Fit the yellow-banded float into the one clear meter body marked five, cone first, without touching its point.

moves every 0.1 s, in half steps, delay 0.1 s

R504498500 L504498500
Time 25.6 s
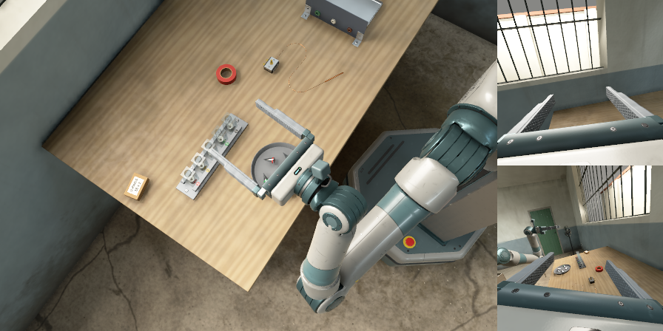C572 R555731476431507428434535566128e657787506 L483708336424507565565499576128e532781260

R504496500 L504496500
R504488500e498490500 L504488500e500490500
R502478500e498480500 L504478500e500480500
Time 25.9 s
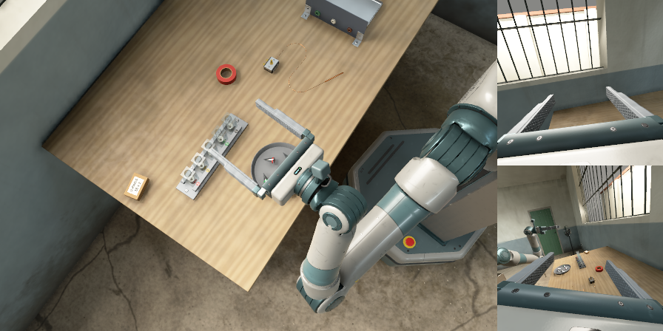C572 R555731476431507428434535566128e657787506 L483708336424507565565499576128e532780260

R502466500e498468500 L502466498e500470500
R502458498e498460500 L504456498e500460500
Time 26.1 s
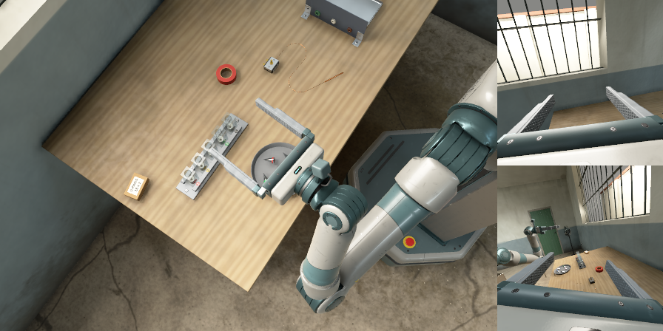C572 R555729476431507428434535566128e657785506 L483706336424507565565499576128e532778260

R504446498e498450500 L502446498e498448500
R504436498e498442502 L504436500e496436498
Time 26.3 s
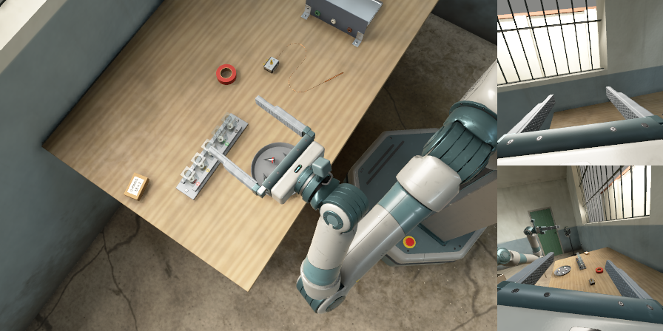C572 R555725476431507428434535566128e656781507 L483702336424507565565499576128e532774260

R504432500e496438504 L504432500e496432498
R504434500e496438502 L504434500e496434498
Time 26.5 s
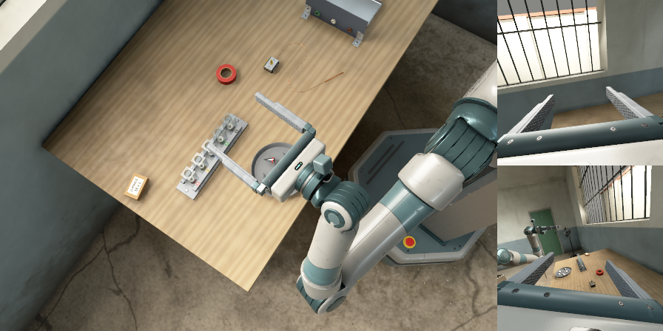C572 R555720476431507428434535566128e656776507 L483697336424507565565499576128e532769260

R502440500e498442500 L502438500e498440500
R502442500e498444500 L502440500e500444500
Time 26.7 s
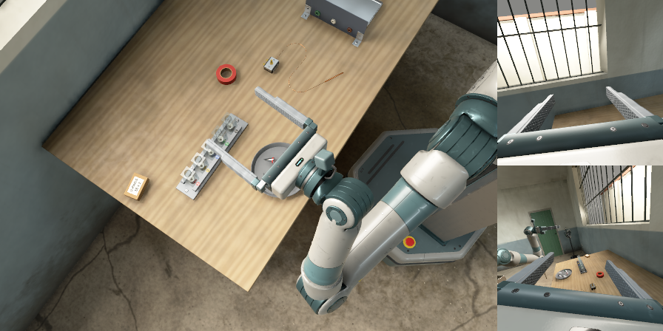C572 R555715476431507427434535566128e656771507 L483692336424507565565499576128e531763260

R502442500e500444500 L502440500e500444500
R504442500e500444500 L504440498e500444500
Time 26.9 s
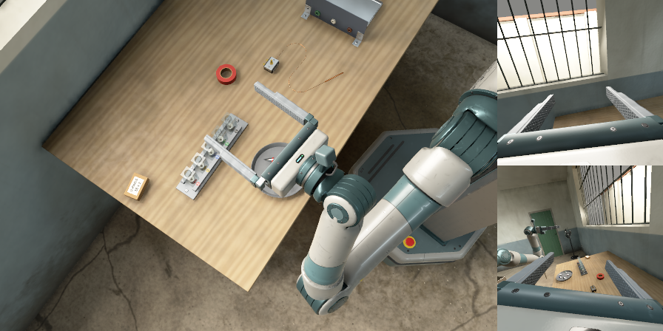C572 R555710476431507428434535566128e656766507 L483687336424507565565499576128e531759260

R504440500e498444500 L504440498e500442500
R504444500e498446500 L504442498e500444500
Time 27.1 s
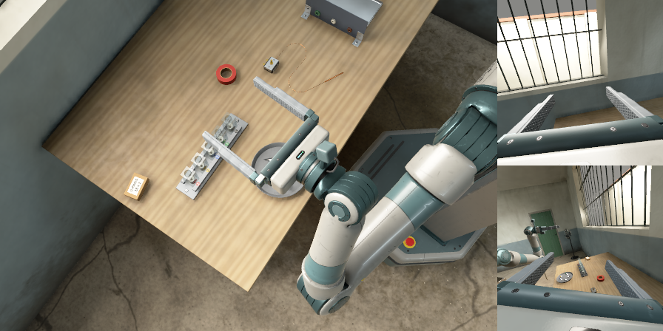C572 R555705476431507428434535566128e656761507 L483682336424507565565499576128e531754260

R504446500e498448500 L504444500e500448500
R504448500e500448498 L504446500e502450500
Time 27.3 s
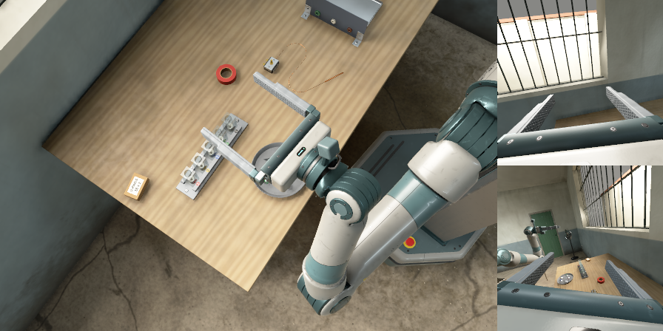C572 R555701476431507428434535566128e656757507 L483678336424507565565499576128e531750259

R504444500e500446498 L504444500e502446500
R504440498e498442500 L504442500e500444500
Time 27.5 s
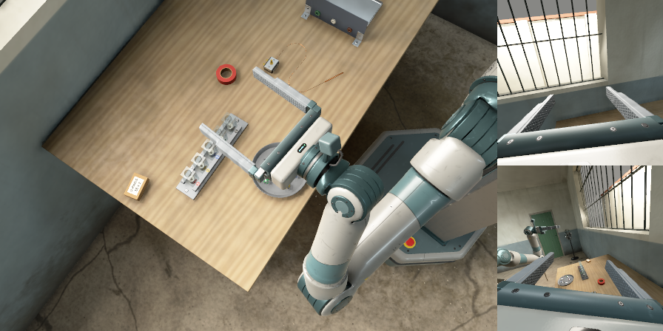C572 R555697476431507427434535566128e656753507 L483674336424507565565499576128e532745259

R504442498e498444500 L504442500e500446500
R502442498e498444500 L504442500e500444500
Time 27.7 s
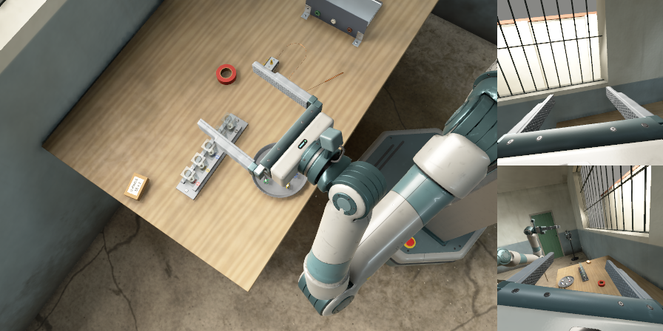C572 R555692476431507427434535566128e656748507 L483669336424507565565499576128e532741260

R502444500e498444500 L504442500e500444500
R502442500e498444500 L504442500e500444500
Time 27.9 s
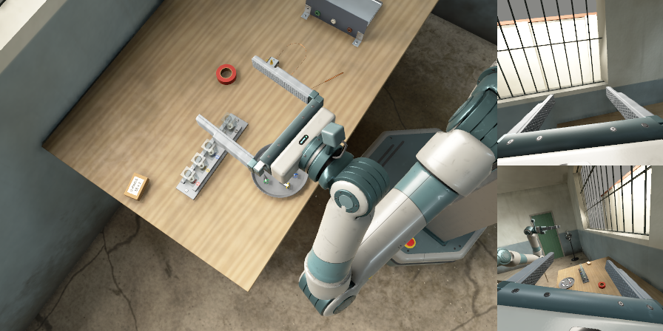C572 R555687476431507428434535566128e656743507 L483664336424507565565499576128e532736259

R504440500e498444500 L504440498e498442500
R504442500e498446500 L504442498e500444500
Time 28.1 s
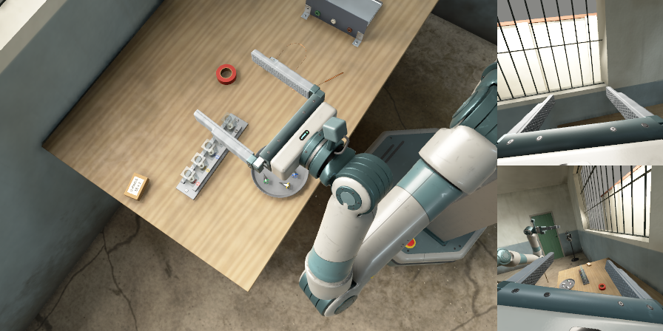C572 R555683476431507428434535566128e656739507 L483660336424507565565499576128e531731259

R504444500e498446500 L504442498e500444500
R504446500e500448498 L504444500e500448500
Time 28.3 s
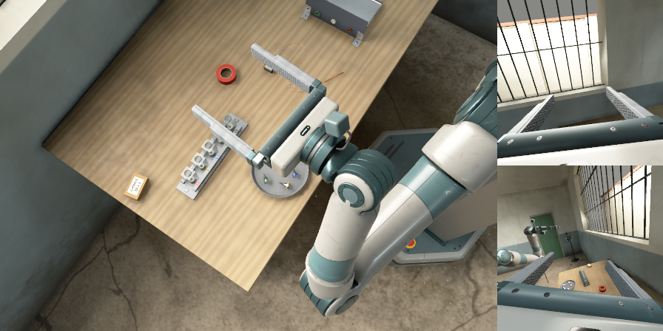C572 R555678476431507428434535566128e656734507 L483655336424507565565499576128e531727259

R504444500e498446500 L504442500e500444500
R504444500e498446500 L504442500e500446500
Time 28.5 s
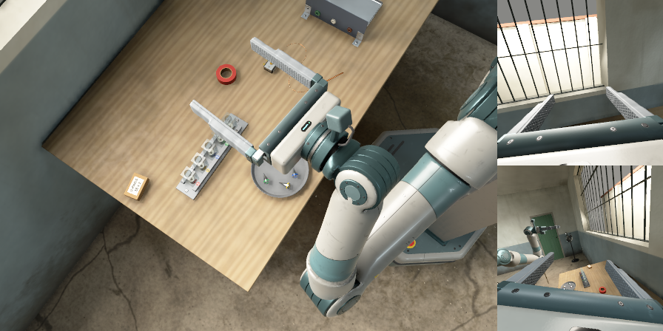C572 R555674476431507428434535566128e656730507 L483651336424507565565499576128e531722260

R504446500e500446498 L504446500e502448500
R504452498e502450496 L504452500e506456505
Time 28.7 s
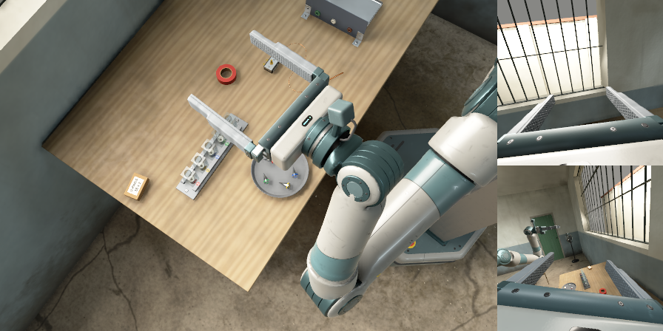C572 R555669476431507428434535566128e656725507 L483646336424507565565499576128e531718259

R504462498e502460496 L504462500e506468505
R504474498e500472496 L504474498e504478504
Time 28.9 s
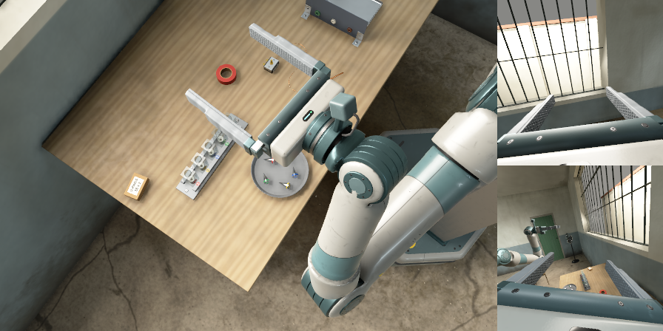C572 R555666476431507427434535566128e657722507 L483642336424507565565499576128e532715260

hold
hold
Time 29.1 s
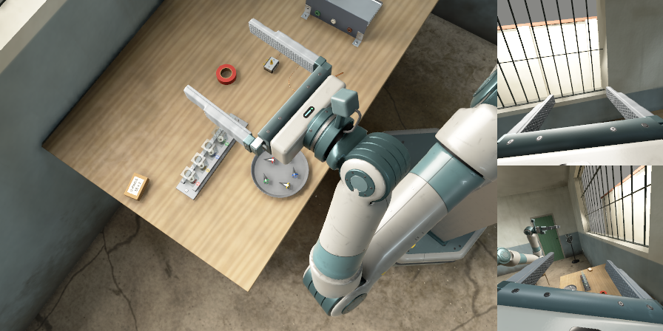C572 R555664476431507428434535566128e657720506 L483641336424507565565499576128e532714260

hold
hold
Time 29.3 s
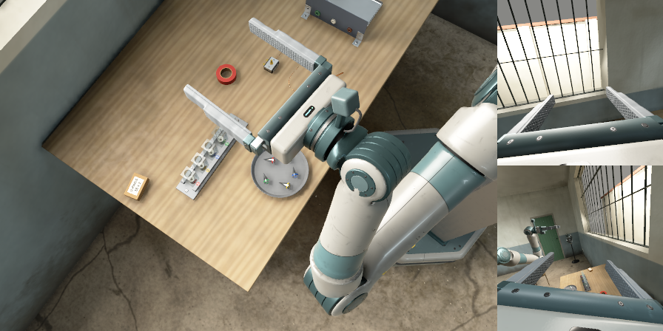C572 R555664476431507428434535566128e657720506 L483641336424507565565499576128e532714260

R504496500 L504494500
hold
L504496500500500500496
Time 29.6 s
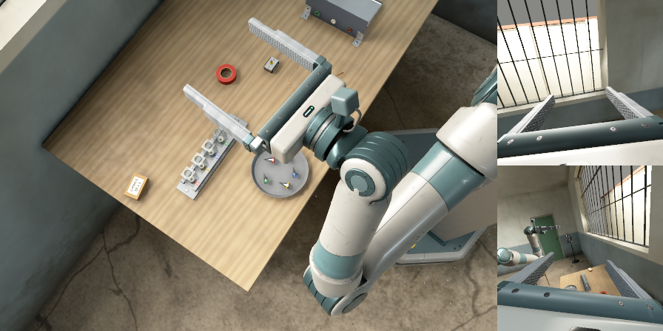C572 R555663476431507427434535566128e657720506 L483640336424507565565499576128e532713260

L499506508502502500500
L490520519504504502487
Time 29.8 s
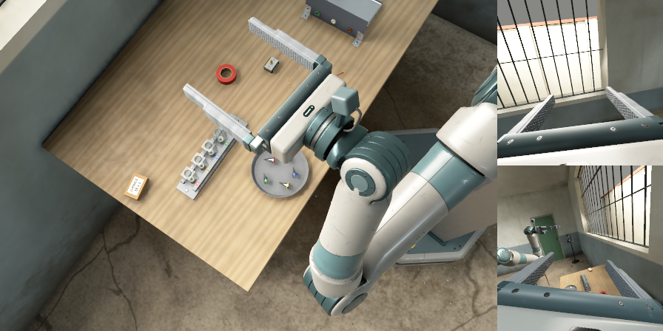C572 R555663476431507428434535566128e657720506 L483640336424507565565499576128e532714260

L478542536506508503500
L470564549506512503478
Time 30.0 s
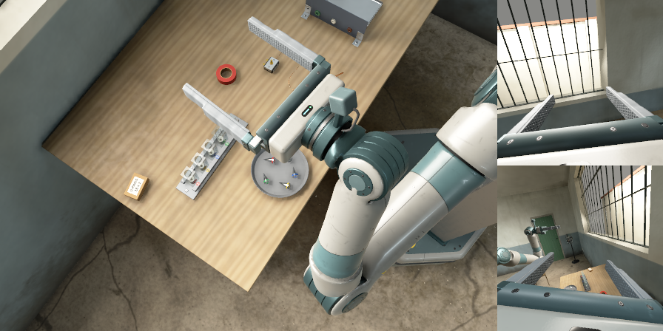C572 R555663476431507428434535566128e657720506 L482642338425506566566498575125e533718262

L467588557508514503500
L471606557508514503490
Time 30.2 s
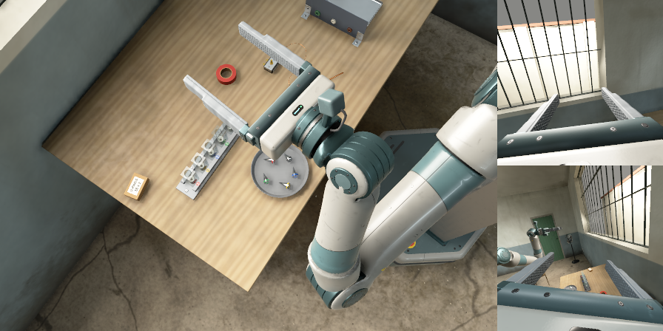C572 R555663476431507428434535566128e657720506 L479648342427505568568498573106e536725266

L482622552506514501500e578618555
L493630545504512498490e593610551
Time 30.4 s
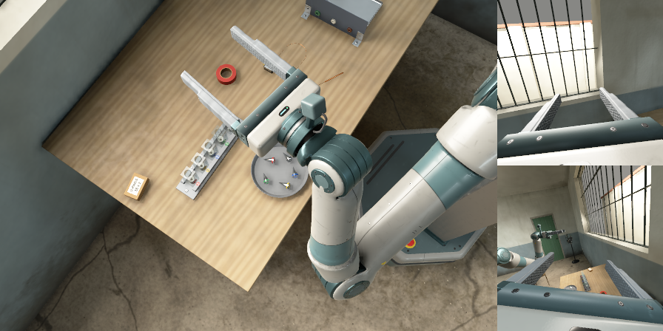C572 R555663476431507428434535566128e657720506 L476657347430503571571496570096e542735271

L504634535502510498500e606600542
L513638524502508496491
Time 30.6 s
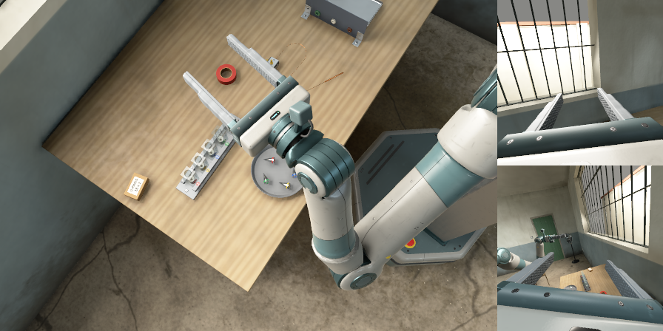C572 R555663476431507427434535566128e657720506 L475668350433502574574495567086e550744275

L524640515498506496500
L532640506497504494490
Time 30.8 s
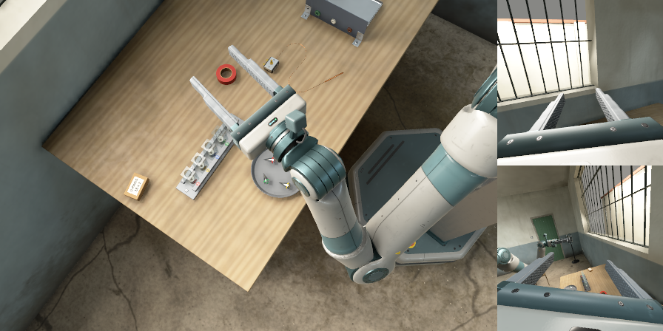C572 R555663476431507427434535566128e657720506 L476679352434502575575494566077e561751278

L540638499495502493500
L545638493493502491490
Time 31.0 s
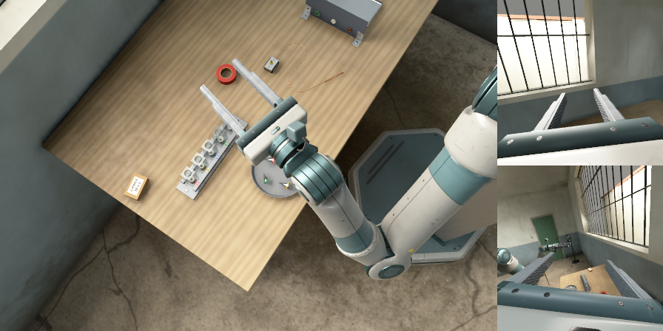C572 R555663476431507428434535566128e657720506 L478691353435504576576494565067e572756279

L550636486491500489500
L553636480489498487491
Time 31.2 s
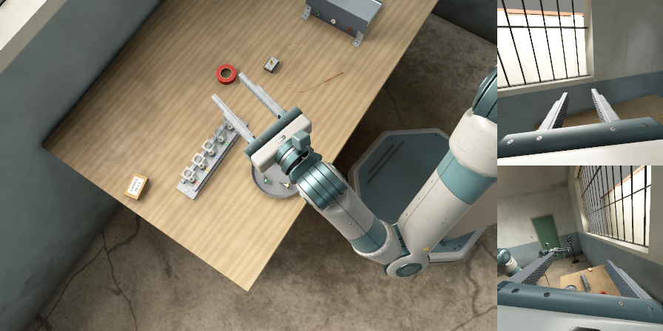C572 R555663476431507427434535566128e657720506 L482702352435507576576493565057e583759280

L557634476487494487500
L559634473486492484500
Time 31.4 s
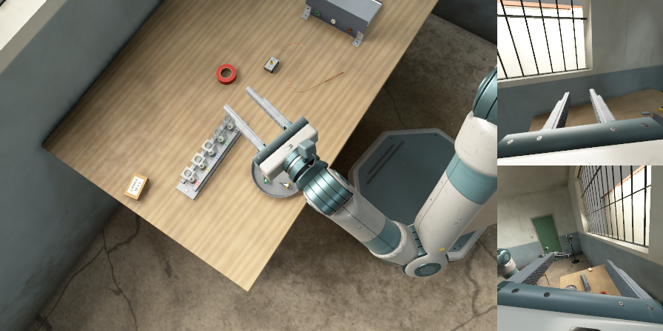C572 R555663476431507427434535566128e657720506 L486714351435511575575493566048e594761280

L564632469484490484500
L566630465482488482500
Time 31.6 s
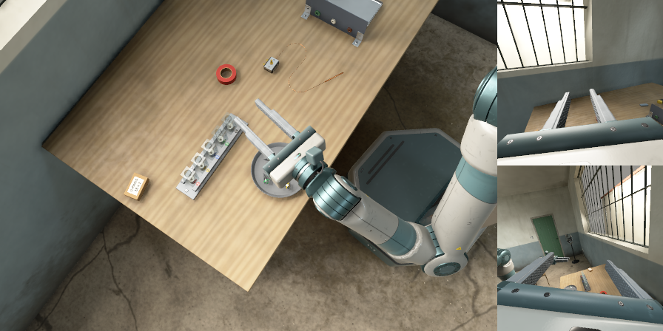C572 R555663476431507427434535566128e657720506 L491725349434517573573492568048e606761281

L567630461480486480500
L567628459480484480500
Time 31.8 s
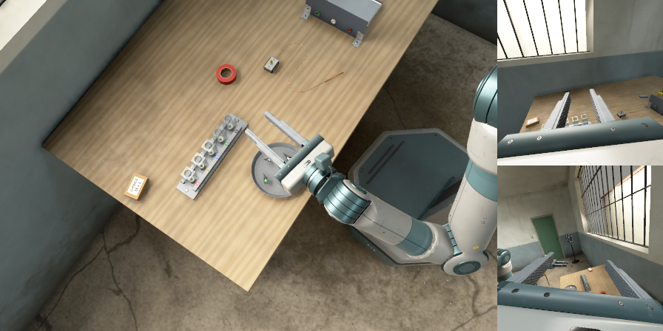C572 R555663476431507427434535566128e657720506 L496736346432524570570492571048e616761282

L567628455478482477500
L570628454477480475500
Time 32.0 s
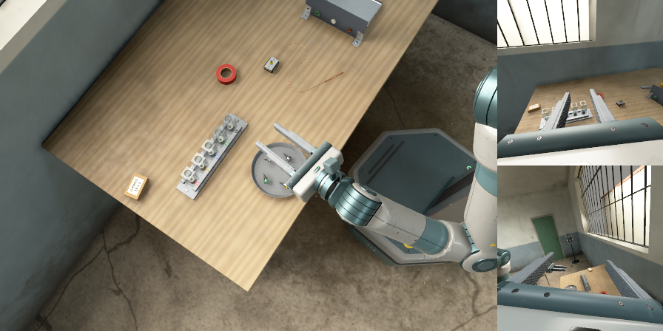C572 R555663476431507427434535566128e657720506 L501746343431531565566492574048e626760285

L570628452475478473500
L570628450473476473500
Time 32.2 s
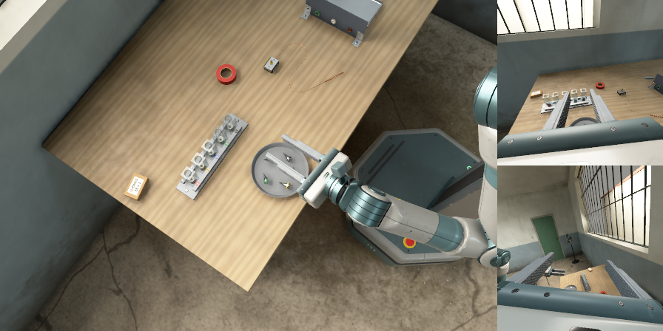C572 R555663476431507427434535566128e657720506 L507757339430540559561493579048e635758288

L566624451473476473500
L557614456475476473500
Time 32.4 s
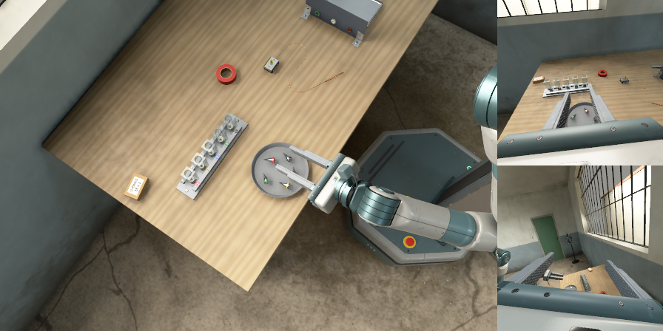C572 R555663476431507427434535566128e657720506 L512767335429550550555494583048e643757293

L546596463477478475500e544498553
L533578472482482480500e525498529
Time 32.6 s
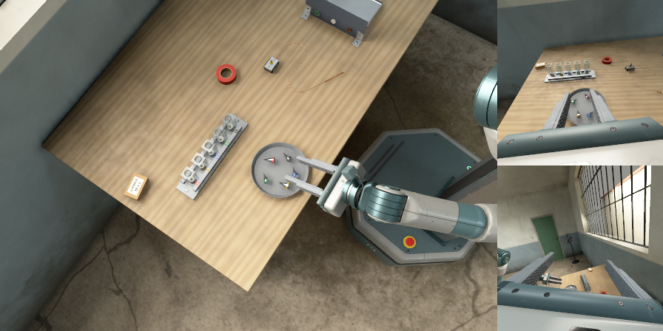C572 R555663476431507427434535566128e657720506 L517777332430558542549496587048e647757299

L520558480486486484500e513498512
L510542487491490489500e501502510
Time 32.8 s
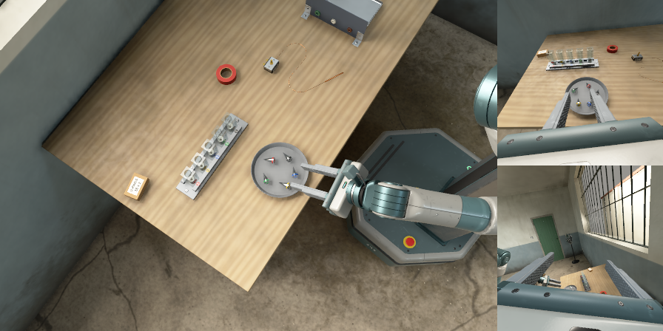C572 R555663477431507428434535566128e657720506 L520783330432564535545498589048e649756300

L503526492493494493500e496506514
L498516496e494508513
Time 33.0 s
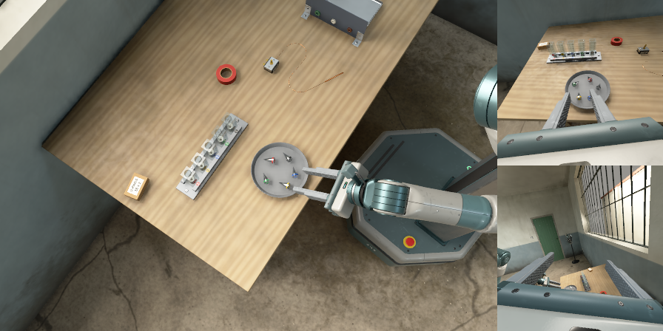C572 R555663476431507427434535566128e657720506 L520786329433567532542499591048e649756301

L498508498498498498500e495506509
Le495504506
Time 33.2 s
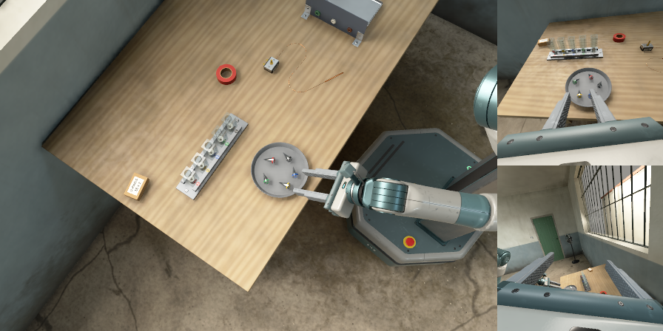C572 R555663476431507428434535566128e657720506 L520788329433568530541500591048e649757302

hold
hold
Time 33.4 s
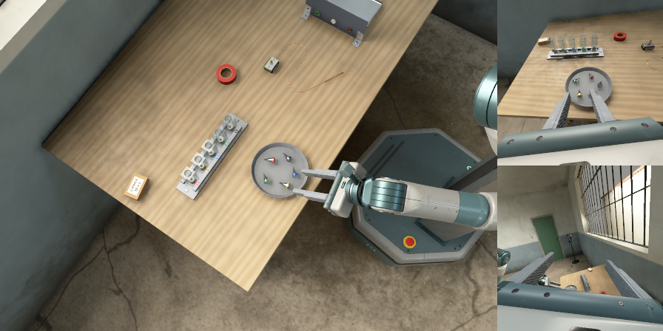C572 R555663476431507428434535566128e657720506 L520788329433568530541500591048e649757302

hold
hold
L500498498
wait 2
L500498498500500500476
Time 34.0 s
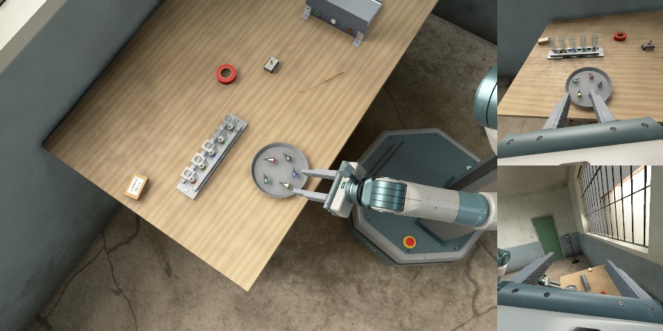C572 R555663477431507428434535566128e657720506 L520788329433568530541500591048e648757302

L496506498500500502500
L490516501
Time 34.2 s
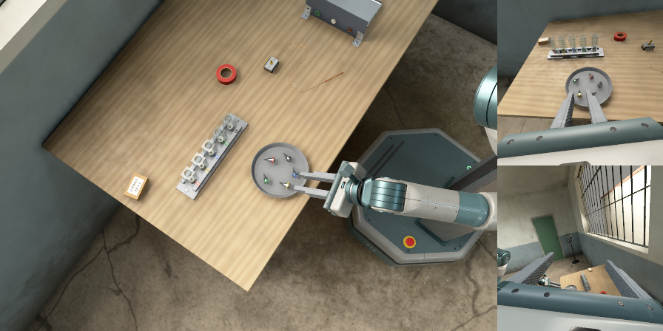C572 R555663476431507428434535566128e657720506 L520788328433568530541500591024e648757302

L481532504501500506500
L473542505503502508500
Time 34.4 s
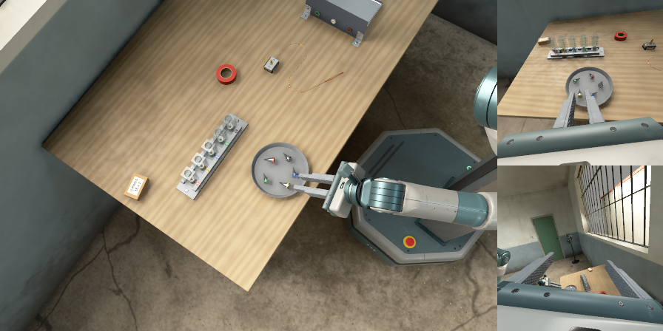C572 R555663476431507428434535566128e657720506 L519790329432567530541500591024e648758302

L469552507505502509500
L467554506505502509500
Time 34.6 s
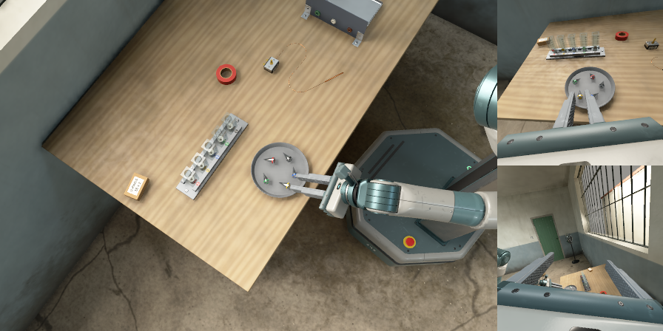C572 R555663477431507428434535566128e657720506 L516794330431565531542501591024e647758302

L471548507
L479540506
